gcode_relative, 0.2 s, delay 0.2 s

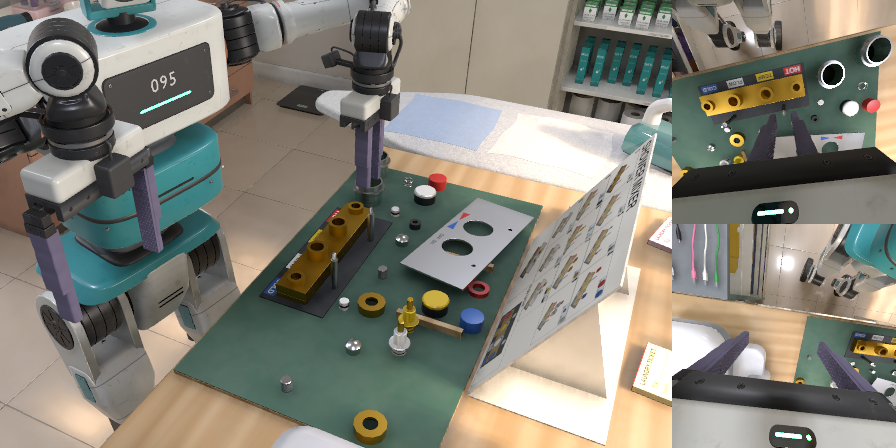R 371 -276 268, 0 0 -100, -21 98 0, 128. L 361 246 149, 0 -1 -100, -14 99 -1, 27. Base. Camera 944 -594 762, -50 65 -57, 79 62 0

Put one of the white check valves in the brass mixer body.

T2 G91 G1 X-1.8 Y36.8 Z-23.7 A0.1 B-0.1 C1.3 S26.9
